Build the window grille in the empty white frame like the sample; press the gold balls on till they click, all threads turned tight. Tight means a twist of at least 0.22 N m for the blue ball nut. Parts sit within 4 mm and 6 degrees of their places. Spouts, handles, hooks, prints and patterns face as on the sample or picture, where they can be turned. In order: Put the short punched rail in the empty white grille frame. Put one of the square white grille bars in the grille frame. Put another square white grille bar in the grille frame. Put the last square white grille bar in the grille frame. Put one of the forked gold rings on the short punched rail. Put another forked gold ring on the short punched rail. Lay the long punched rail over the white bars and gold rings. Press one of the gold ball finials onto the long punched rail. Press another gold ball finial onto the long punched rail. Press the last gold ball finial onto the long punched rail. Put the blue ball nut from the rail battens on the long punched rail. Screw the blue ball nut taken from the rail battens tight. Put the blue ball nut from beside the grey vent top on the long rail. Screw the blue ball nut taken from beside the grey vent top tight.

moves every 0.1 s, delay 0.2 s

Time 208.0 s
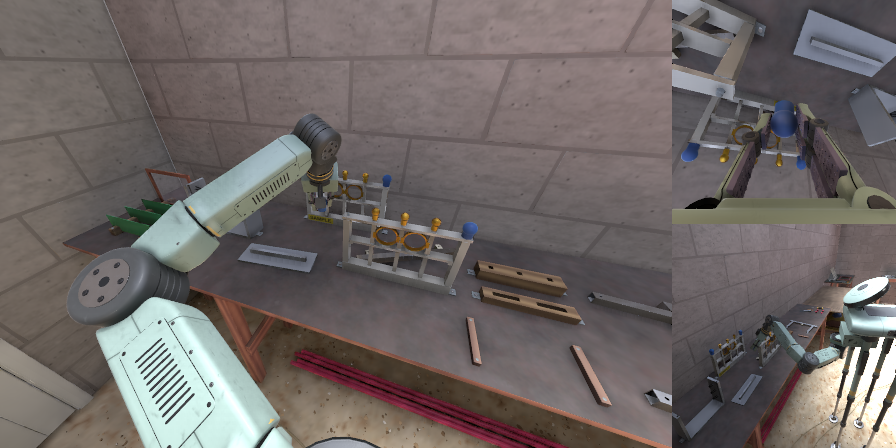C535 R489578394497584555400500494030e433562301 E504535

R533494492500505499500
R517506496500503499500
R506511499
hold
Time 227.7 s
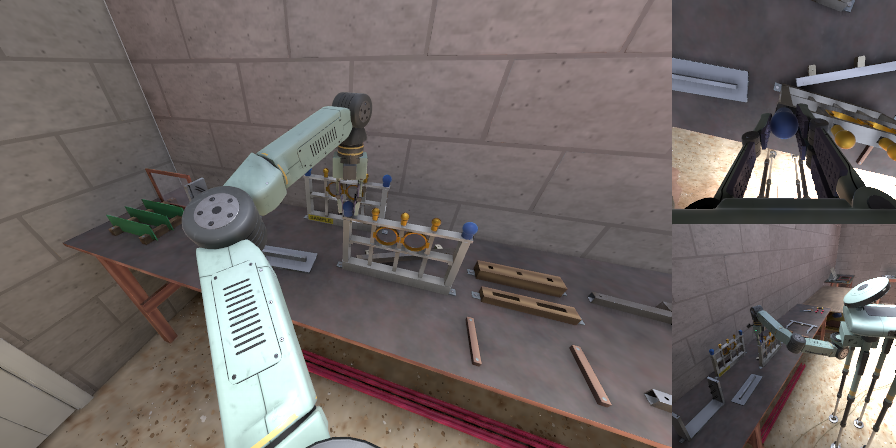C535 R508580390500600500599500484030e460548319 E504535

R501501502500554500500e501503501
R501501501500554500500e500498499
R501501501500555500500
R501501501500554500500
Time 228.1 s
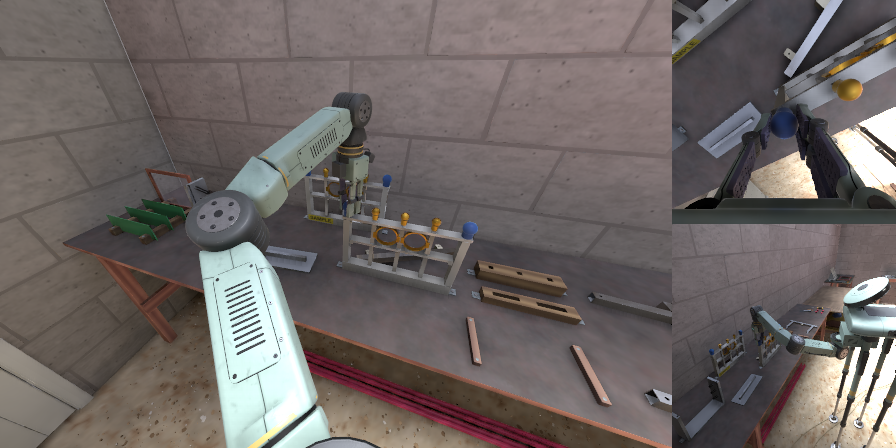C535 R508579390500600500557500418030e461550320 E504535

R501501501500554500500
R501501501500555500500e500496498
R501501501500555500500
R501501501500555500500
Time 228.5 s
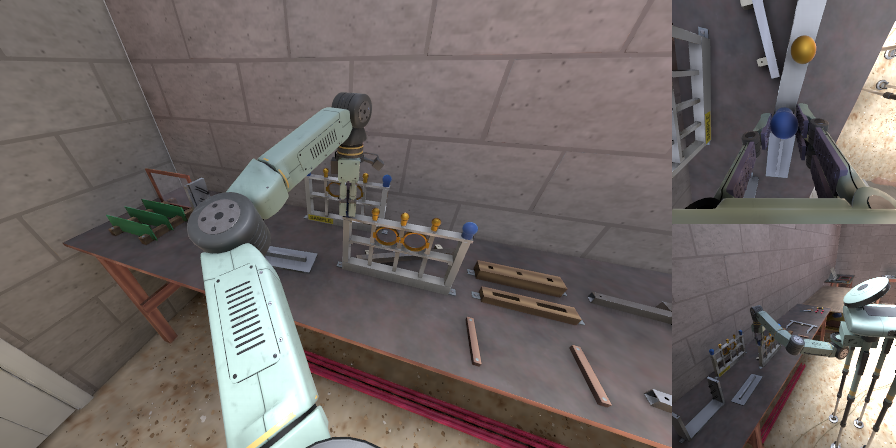C535 R508580390500600500490500401030e460552321 E504535

R501501500500555500500
R501501500500553500500e500498499
R501501500500553500500e500494498
R501501500500553500500
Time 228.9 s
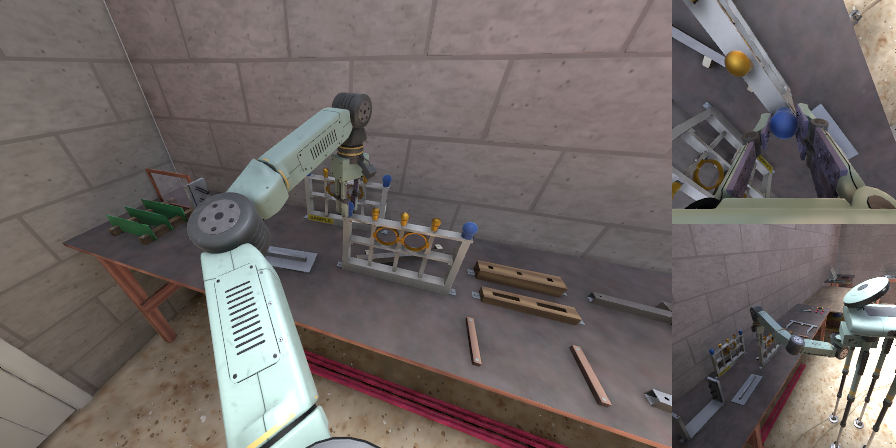C535 R508580390500600500415500448030e460552321 E504535

R500501500500554500500
R500501500500551500500
R500501500500531500500
hold
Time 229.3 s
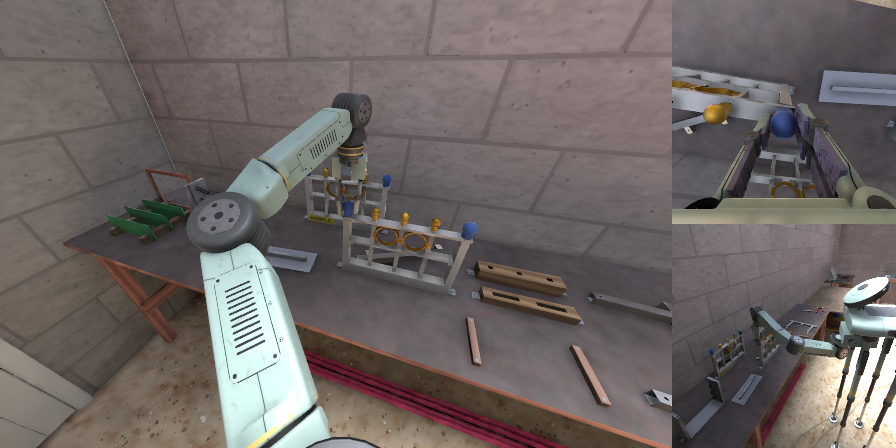C535 R509580390500600500401500516030e460551321 E504535

hold
hold
R500501500500477500510
R500501500500455500500
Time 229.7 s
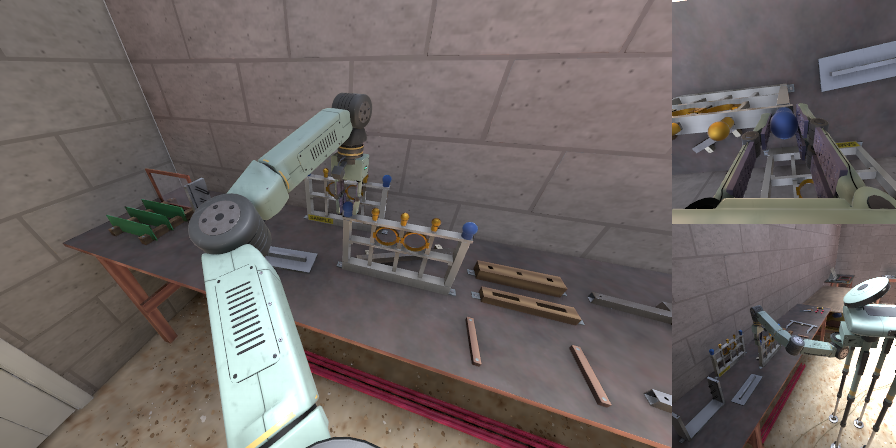C535 R509580390500600500409500542030e460552321 E504535

R500501500500447500500
R500500500500446500500
R500499500500445500500
R500500500500447500500
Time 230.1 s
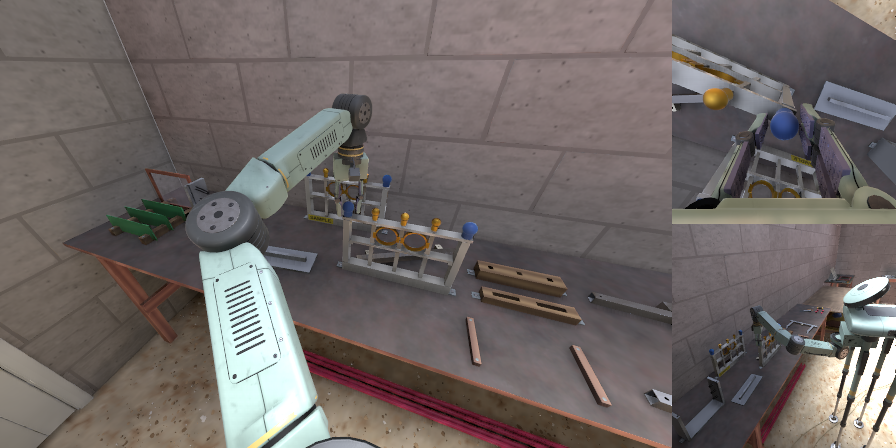C535 R509580390500600500402500481041e460551320 E504535

R500500500500446500500
R499500500500446500500
R499500500500445500500
R500500500500446500500
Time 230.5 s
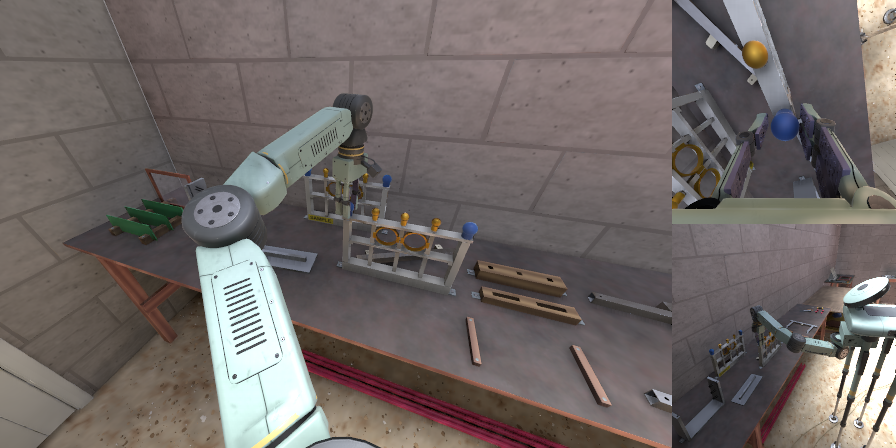C535 R509580390500600500446500416041e461548319 E504535

R500499500500446500500
R500499500500445500500
R500500500501447500500e501489494
R500500500501447500500
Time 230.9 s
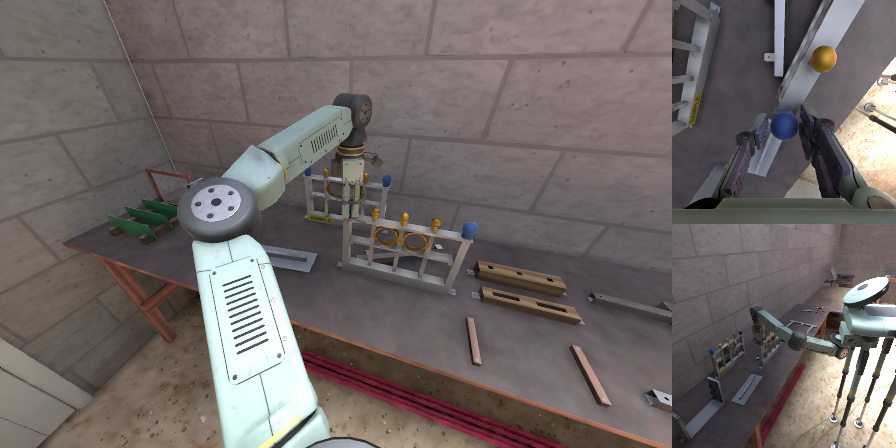C535 R508580390500600500525500403041e461544318 E504535

R500500500500446499500
R500500500500446499500e500500500
R500500501500446500500
R501500500500446500500e500501501
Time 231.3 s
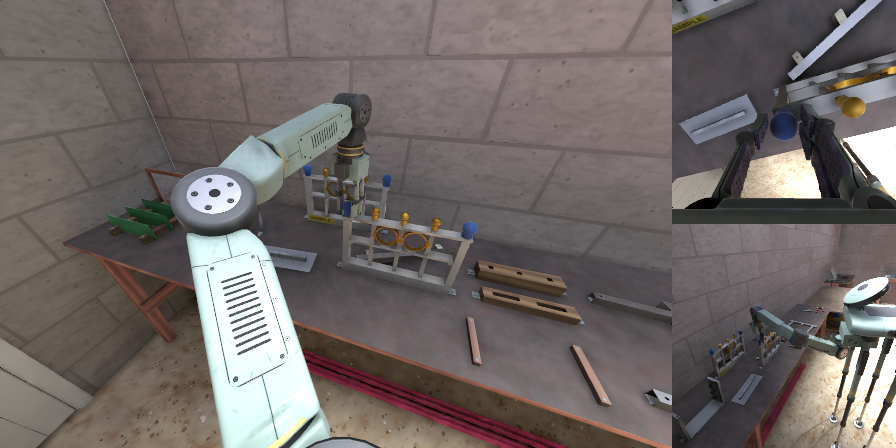C535 R508580390500600500587500450041e462540315 E504535

R501500500500446500500e499502501
R500501500500446500500
R499500500500446500500e500501501
R500499500500446500500
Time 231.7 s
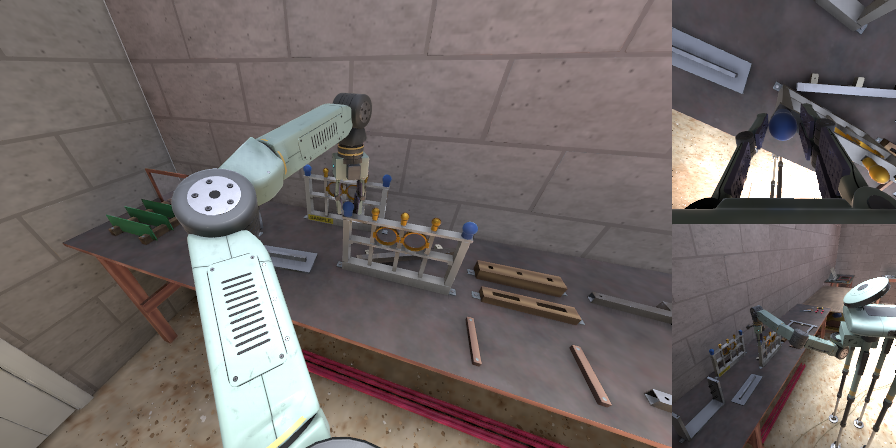C535 R509580390500600500596500529041e462541316 E504535

R500500500500446500500
R500500500500446500500e500501501
R500500499500447500500
R500501500500446500500
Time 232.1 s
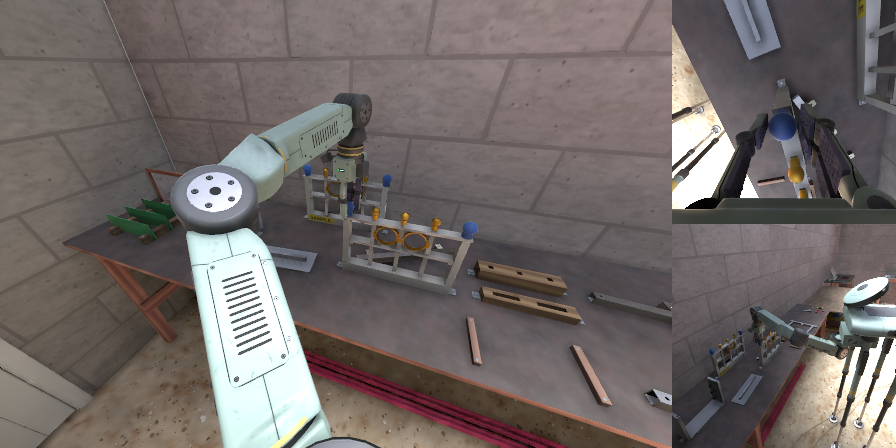C535 R509580390500600500545500589041e462539315 E504535

R500500500500445500500e503493497
R500499500500452500460
R500500501500491500500
R501500500500532500500
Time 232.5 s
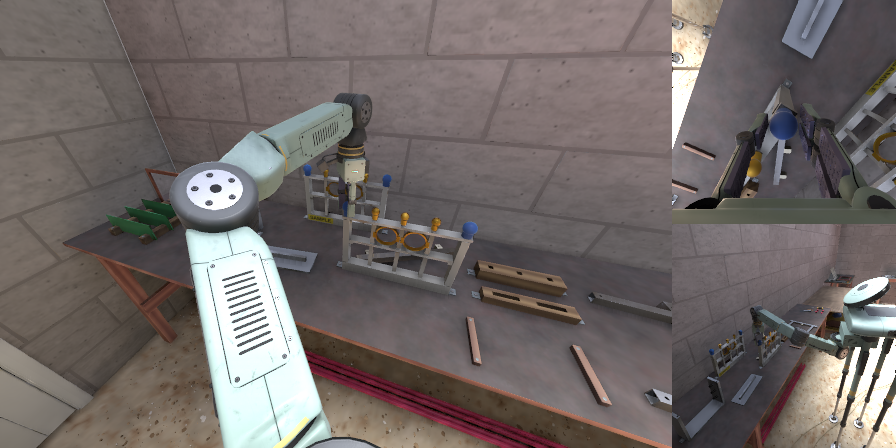C535 R509580390500600500476500597041e462538315 E504535

R500501500500550500500
R499500501500554500500
R499500501500555500500
R499501501500555500500
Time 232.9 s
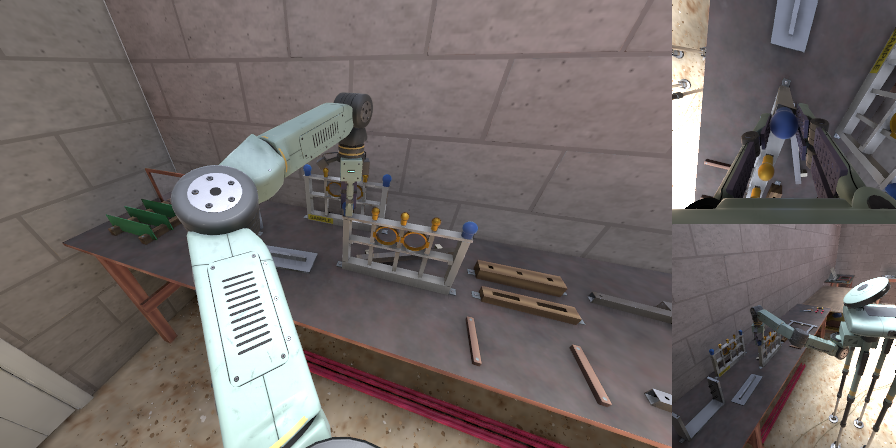C535 R509580390500600500500500600031e462539315 E504535

R499501502500555500500
R499501502500554500500
R499501502500555500500
R500501502500554500500
